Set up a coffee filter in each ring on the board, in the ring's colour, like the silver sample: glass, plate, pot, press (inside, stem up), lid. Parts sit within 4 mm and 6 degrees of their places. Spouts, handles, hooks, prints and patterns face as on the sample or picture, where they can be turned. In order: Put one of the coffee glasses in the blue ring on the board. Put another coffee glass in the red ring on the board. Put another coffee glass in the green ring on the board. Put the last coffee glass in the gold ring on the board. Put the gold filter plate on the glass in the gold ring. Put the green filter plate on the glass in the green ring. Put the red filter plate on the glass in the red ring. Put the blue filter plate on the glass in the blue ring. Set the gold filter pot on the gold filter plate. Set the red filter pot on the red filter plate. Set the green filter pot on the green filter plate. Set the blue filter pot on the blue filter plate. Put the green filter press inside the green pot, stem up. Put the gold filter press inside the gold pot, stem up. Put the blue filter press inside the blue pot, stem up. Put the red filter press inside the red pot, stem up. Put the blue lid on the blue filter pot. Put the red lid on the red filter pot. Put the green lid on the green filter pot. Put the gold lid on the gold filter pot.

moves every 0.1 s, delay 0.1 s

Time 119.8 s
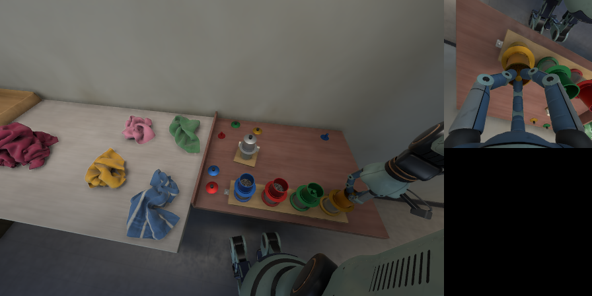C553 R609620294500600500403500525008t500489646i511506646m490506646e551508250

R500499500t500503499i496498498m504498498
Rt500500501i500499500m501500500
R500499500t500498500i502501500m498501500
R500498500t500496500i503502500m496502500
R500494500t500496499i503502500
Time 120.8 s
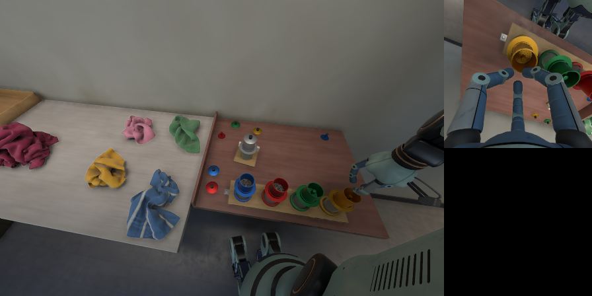C553 R611613300500600500403500525018t500483647i515508646m485508647e552508251

R518506546
R518510548
R519513549
R519514549
R518515548
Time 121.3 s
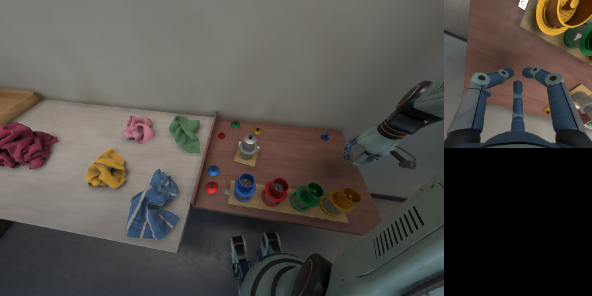C553 R620617323500600499403500525018t500483647i515508646m485508647e567513268

R518516548
R519517547
R519518547
R518518547
R518518548
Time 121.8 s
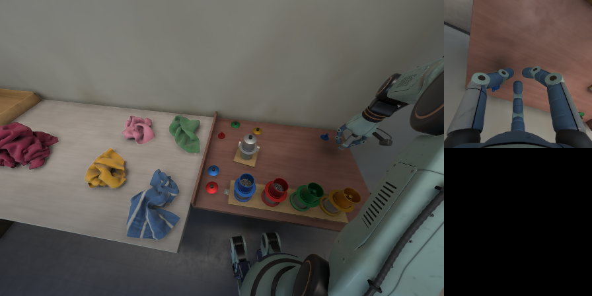C553 R631627352500600499403500525018t500483647i515508646m485508647e580527287

R518519546
R518520545
R517520544
R516520541
R514520534
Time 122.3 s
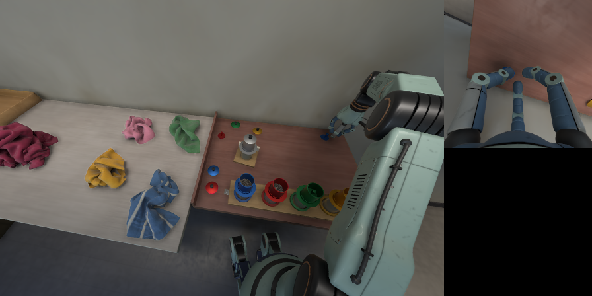C553 R639636374500600499403500525018t500483647i515508646m485508647e592551305

R510517525
R506514516
R504511508
R502506503
hold
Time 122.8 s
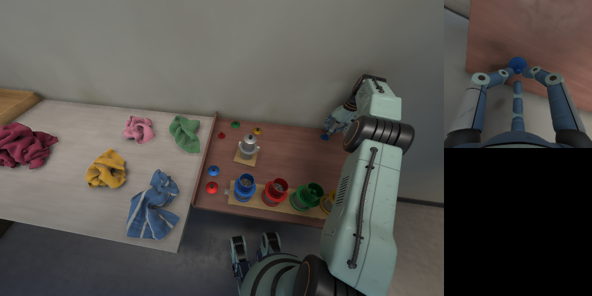C553 R644646386500600500403500525018t500483647i515508646m485508647e598573313

hold
hold
hold
R500504500
R501509500
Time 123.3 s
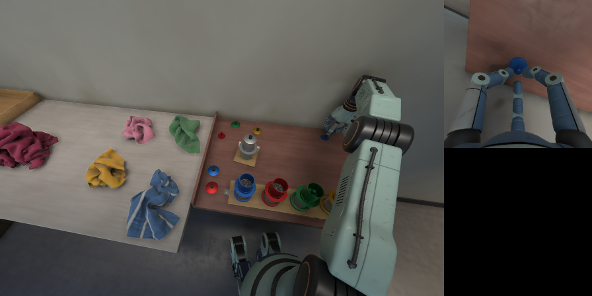C553 R644646387500600500403500525018t500483647i515508646m485508647e598574313

R501511501
R500511501
R500507500
hold
hold
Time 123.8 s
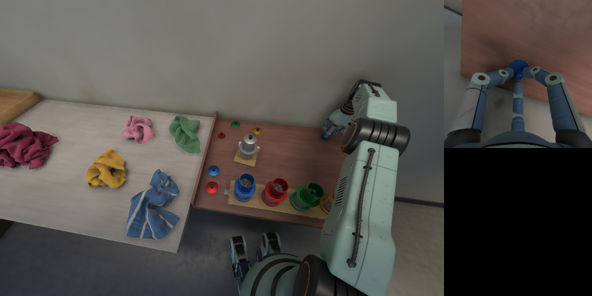C553 R644650387500600500403500525018t500483647i515508646m485508647e598576313

hold
R500501500t500505500i496498500m505498500
hold
R500501500t500505500i496498500m505497500
Rt500505500i496498500m505497500
Rt500501499i498499499m502499499
Rt500504497i494497496m506496496
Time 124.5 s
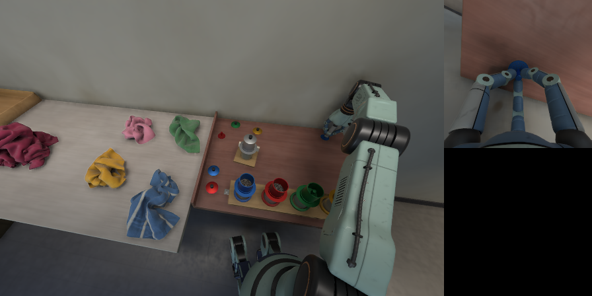C553 R644651387500600500403500525010t500488647i512507647m489507648e598576313

Rt500507495i490495494m510494493
Rt500509496i489494494m511494493
R499499500
R498495499
R496490497
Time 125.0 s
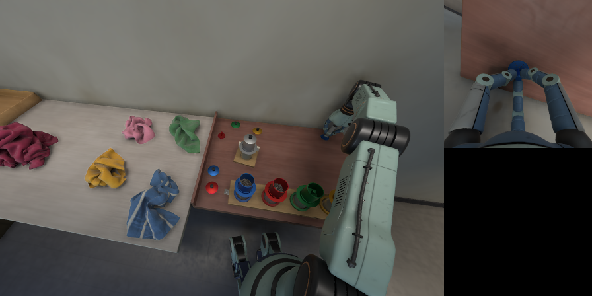C553 R644651387500600500403500525007t500489646i511506646m490506646e598576313

R489486493
R480484487
R471482481
R464480477
R460481474
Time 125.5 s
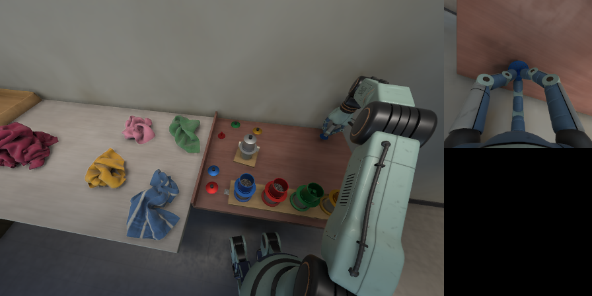C553 R636643381500600500403500525007t500489646i511506646m490506646e592558309

R459482472
R459483472
R458483471
R457484471
R457484471
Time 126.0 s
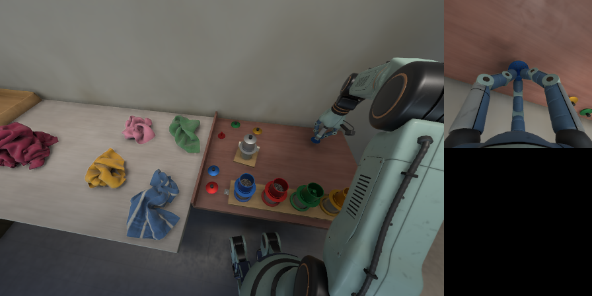C553 R614633367500600501403500525007t500489646i511506646m490506646e576533296

R459485473
R459485473
R458486473
R458486473
R458485472
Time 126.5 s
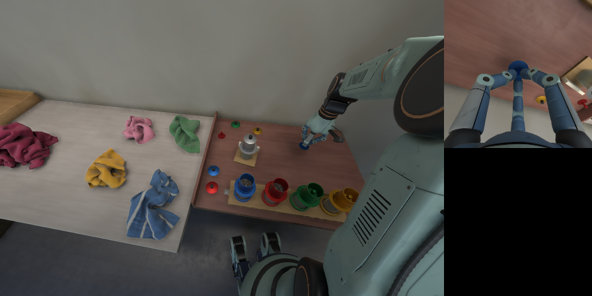C553 R591625351501600501403500525007t500489646i511506646m490506646e563518280

R458485472
R458486472
R458487472
R458487472
R458487472
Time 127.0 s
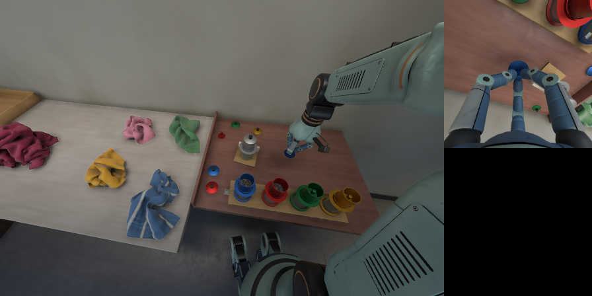C553 R567617335500600501403500525007t500489646i511506646m490506646e554510261

R458488473
R457489473
R457490472
R457491472
R458493473
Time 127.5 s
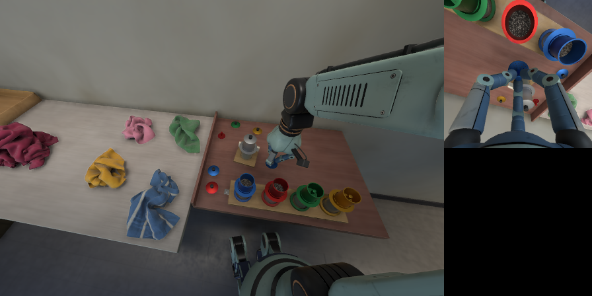C553 R547611321500600501403500525007t500489646i511506646m490506646e554506243

R461496476
R468501480
R475505485500500500500
R483509490
R491509495
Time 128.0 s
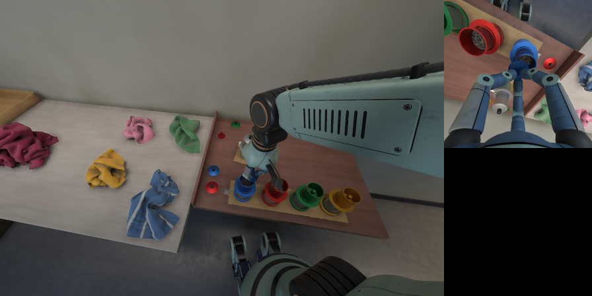C553 R525610307501600501403501525007t500489646i511506646m490506646e559506237

R497505499499500501500
hold
Rt500508496i490493494m511495495
R500500500
hold
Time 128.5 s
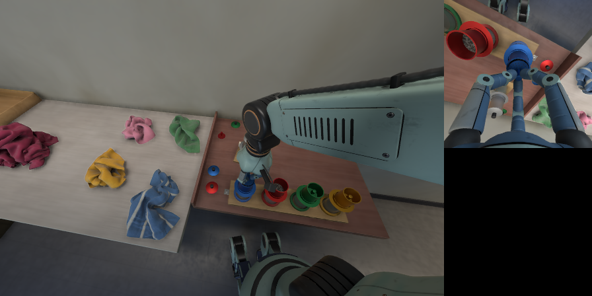C553 R523613306500600500403500525007t500489646i511506646m490506646e559506239

hold
R500503501
R500506502
R500510502
R500513500
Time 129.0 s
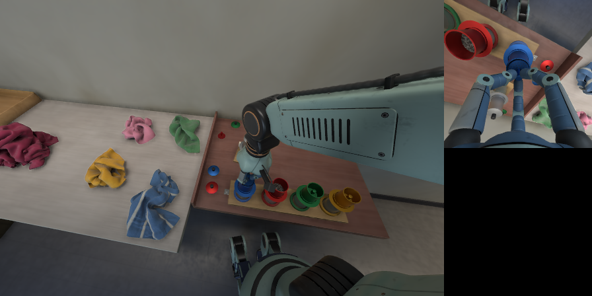C553 R523614306500600500403500524007t500489646i511506646m490506647e558506240

R500512500
R500510500
R500507500
R500504500
hold
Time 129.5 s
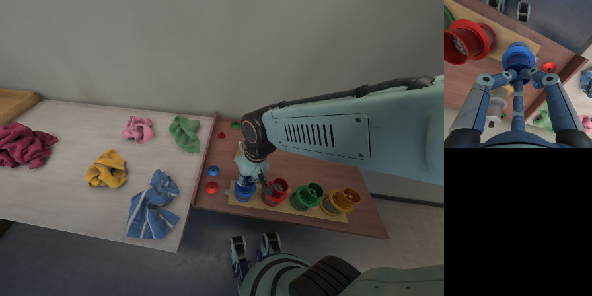C553 R523620306500600500403500525007t500489646i511506646m490506647e557507243

hold
hold
Rt500504498i494497497m505497497
Rt500499500i499500500m501500500
R500499500t500498500i502501500m498501500
R500498500t500496500i504502500m497502500
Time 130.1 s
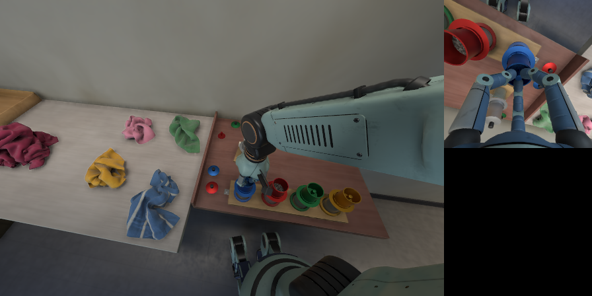C553 R523620306500600500403500525010t500488647i512506647m489507647e556507243

R499494500t500496500m497502500
R499490503m497502500
R497489513t500498500i500501500
R493492525
R490497537m499500500
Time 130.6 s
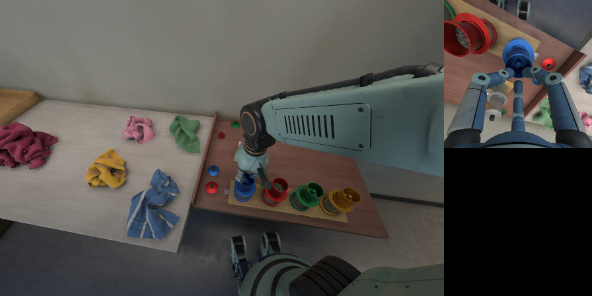C553 R522616310500600500403500525018t500483647i515508646m486509647e556507244

R488501545
R487505549
R486507551
R486508552
R486509551
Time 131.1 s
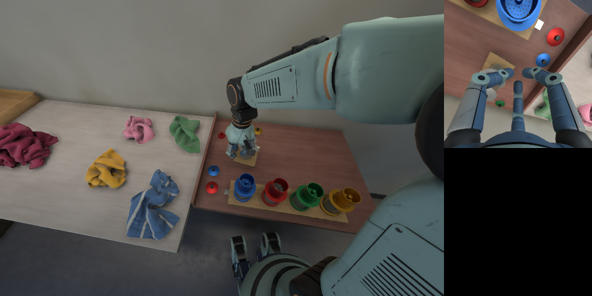C553 R515617336500600499403500524018t500483647i515509646m485509647e547511264

R486510550
R486511549
R486513550
R486515550
R487519549
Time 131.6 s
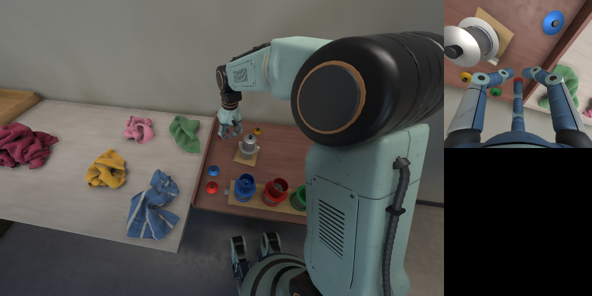C553 R507624363500600499403501524018t500483647i515509646m485509647e538524287

R488522546
R489526542
R490528536
R492529526
R495527516
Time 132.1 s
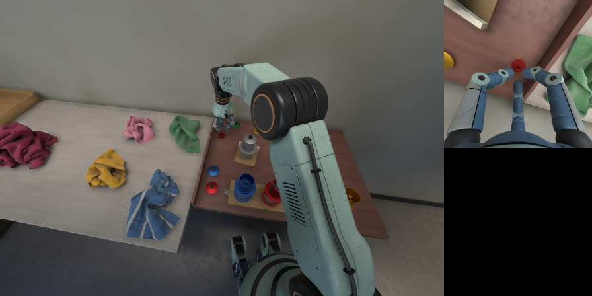C553 R501637385500600499403501524018t500483647i515509646m485509647e531546307

R498521508
R499514503
R500506500
hold
R500500500
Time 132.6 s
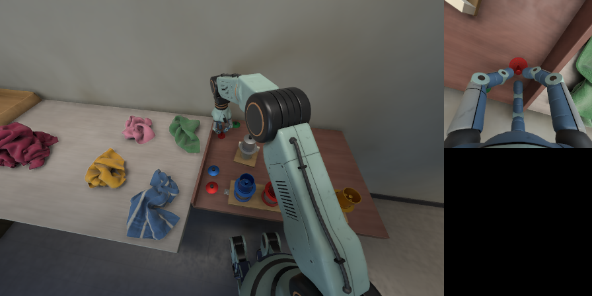C553 R500646388500600500403500524018t500483647i515509646m485509647e529553311

hold
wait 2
R499505500
R499509501
R500512501
R500511501
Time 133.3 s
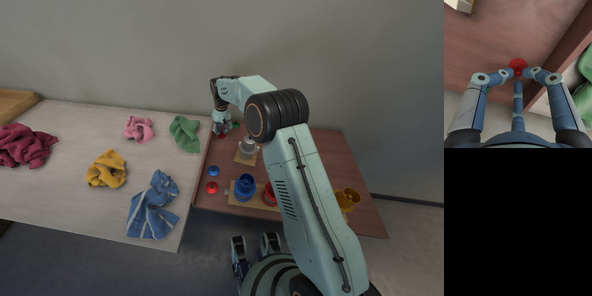C553 R500648389500600500403500524018t500483647i515509646m485509647e529554312

R500507500
hold
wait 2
Rt500505500i496498500m505497499
R500501500
Rt500505500i496498500m505497500
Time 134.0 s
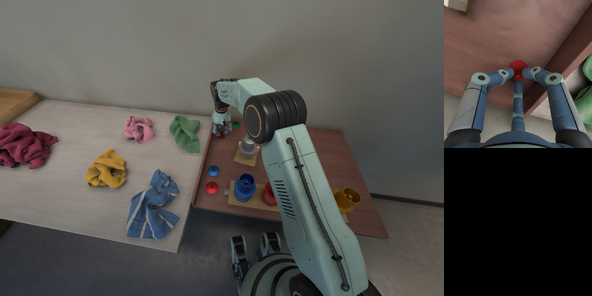C553 R500651389500600500403500524017t500484647i514508646m486508647e528556313

Rt500505500i496497500m504497500
Rt500502499i498498499m502499499
Rt500505497i494496496m506496496
Rt500508495i490494493m510494493
Ri489494493
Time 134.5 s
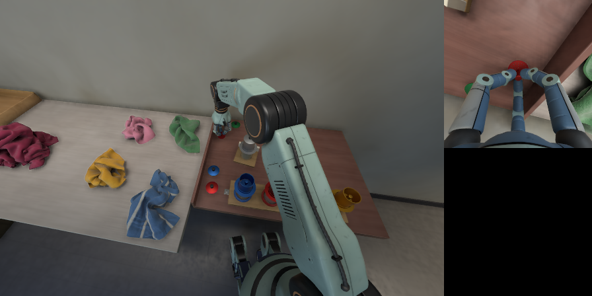C553 R500651389500600500403500524008t500488646i511506646m490506646e528556313

R500499500i490494494
R500495500
R500488499
R501479497
R502471493
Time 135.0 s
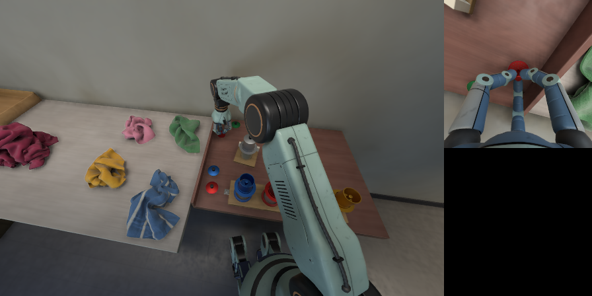C553 R500647388500600500403500524007t500489646i511506646m490506646e529555312

R504465483
R506463474
R509468464
R511476457
R512482451
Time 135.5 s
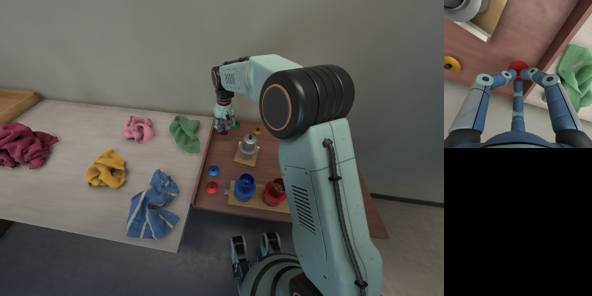C553 R503630375500600501403500524007t500489646i511506646m490506646e533538301

R512486450
R513487450
R515487451
R518487452
R521487453
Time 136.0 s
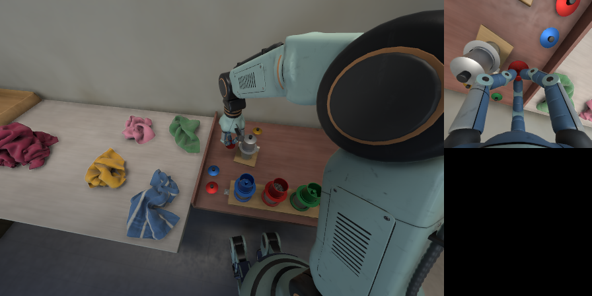C553 R511622348500600501403500525007t500489646i511506646m490506646e541519279

R525487456
R529487458
R533487461
R536487462
R538487463
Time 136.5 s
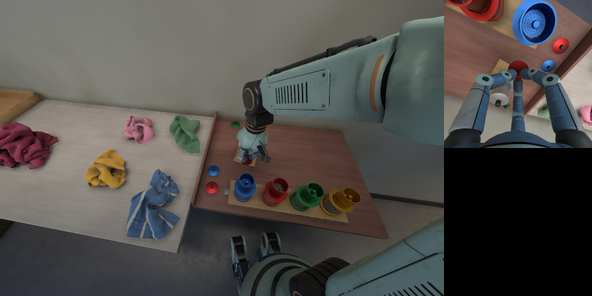C553 R527615325500600501403499525007t500489646i511506646m490506646e551509256

R537488465
R536490467
R535492469
R529497474
R522503480
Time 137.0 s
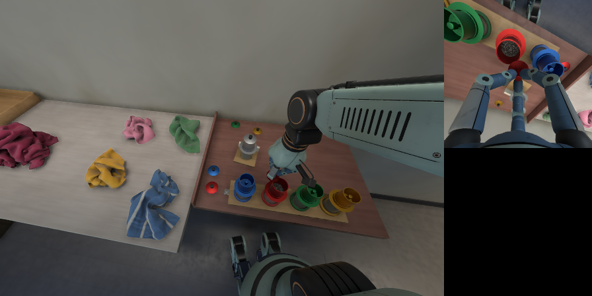C553 R544610308499600501403499525007t500489646i511506646m490506646e555506231

R514507489i490495495
R507509495
R503506498
hold
hold
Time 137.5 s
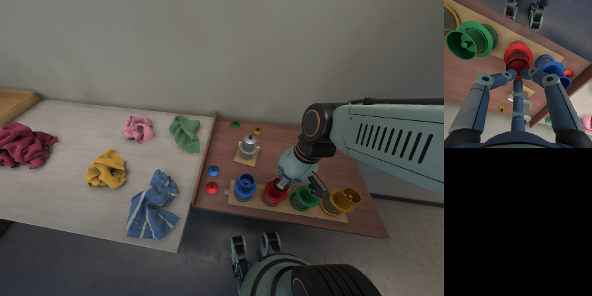C553 R551613302500600500403500525008t500489646i511506646m490506646e553506226

hold
hold
R500503501
R500506502
R500510502
R500513500
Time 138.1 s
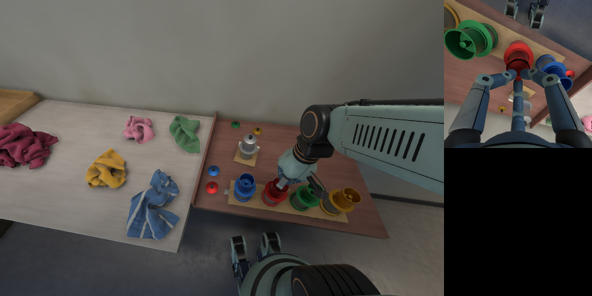C553 R552614302500600500403500525008t500489646i511506646m490506646e553506227

R500512500
R500510500
R500507500
R500504500
hold
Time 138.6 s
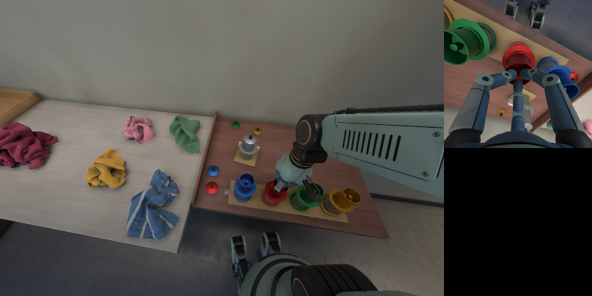C553 R552620302500600500403500525008t500489646i511506646m490506646e553506231

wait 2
Rt500504498i495497497m505497497
R500499500t500499500i499500500m501500500
Rt500498500i502501500m498501500
R500499500t500496500i503502500m497502500
R500494500
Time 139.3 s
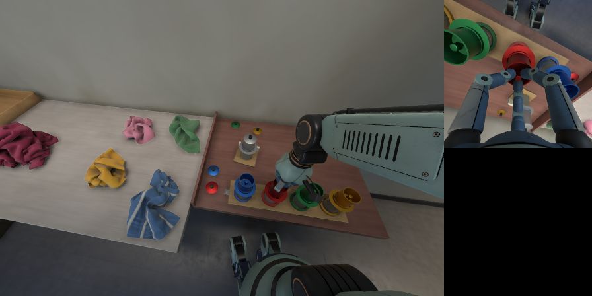C553 R552620302500600500403500525011t500487646i512507646m489507646e553506231

R498488501m498501500
R491483504t500498500m498501500
R482481509i501500500
R470486516
R459494522
